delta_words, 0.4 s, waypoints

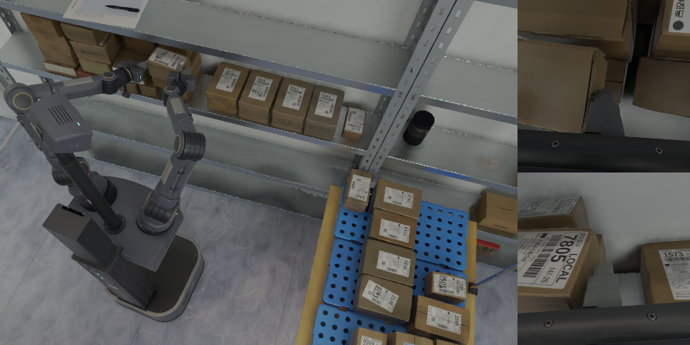R -270 1332 1232, 17 34 93, 98 6 -20, 0. L -447 1331 1267, 50 34 80, -86 7 51, 0. Base. Camera 2583, 2 87 49, 100 -2 0

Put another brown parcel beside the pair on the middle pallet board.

R left 30 up 5 near 74 ccw 2 open 1 L left 13 up 4 near 78 cw 1 open 1 B500500500
